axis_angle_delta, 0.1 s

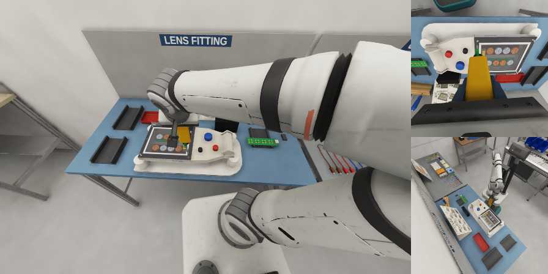R 346 169 277, 41 -3 -91, 11 99 1, 42. Base. Head -8 51. Camera -1 139 641, 62 -9 -78, -14 -99 0

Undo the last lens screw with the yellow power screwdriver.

position: 0.0 -0.1 -0.1; rotation: -0.72 0.25 -0.65 0.1; gripper: 3.2
base: 0.0 0.0 0.0
